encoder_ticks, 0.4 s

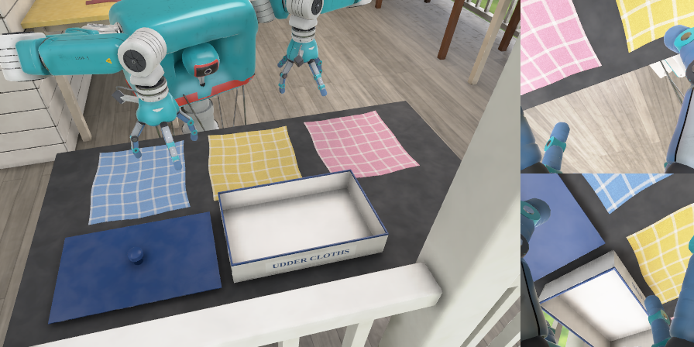R joints 106 64 -80 87 110 -96 -38, 509 -264 205, 0 0 -100, 10 100 0, 111, tips 0 -62 124, 93 0 112, 0 62 124, -93 0 112. L joints 100 56 -67 106 -72 97 -14, 429 160 183, 0 0 -100, 4 -100 0, 112, tips 0 62 124, 96 0 108, 0 -62 124, -96 0 108. Torso joints 329. Base. Camera 1173 -417 719, -63 37 -69, 53 85 -3
3252,2774,1137,3041,3297,951,1618,111,0,-62,124,93,0,112,0,62,124,-93,0,112,3186,2683,1281,3250,1225,3156,1883,112,0,62,124,96,0,108,0,-62,124,-96,0,108,329,0,0,2048

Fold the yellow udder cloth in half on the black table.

3255,2766,1127,3096,3304,980,1868,86,0,-52,123,95,0,109,0,45,123,-95,0,109,3188,2652,1261,3223,1208,3143,1968,86,0,53,124,96,0,109,0,-46,124,-96,0,109,329,0,0,2048
